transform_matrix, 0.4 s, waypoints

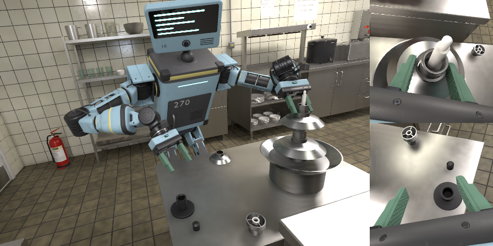R 522 -249 178, 66 24 -72, 34 -94 1, 76. L 632 207 302, 67 -24 -70, -34 -94 0, 47. Base. Camera 1120 -456 568, -87 35 -35, 41 91 -10
right matrix: 0.672 0.343 0.657 0.522 0.250 -0.939 0.235 -0.249 0.698 0.006 -0.716 0.178; gripper: 0.076
left matrix: 0.658 -0.336 0.674 0.632 -0.233 -0.942 -0.243 0.207 0.716 0.003 -0.698 0.302; gripper: 0.047
base: 0.000 0.000 0.000

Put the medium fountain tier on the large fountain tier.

left matrix: 0.658 -0.336 0.674 0.632 -0.233 -0.942 -0.242 0.207 0.716 0.002 -0.698 0.267; gripper: 0.037
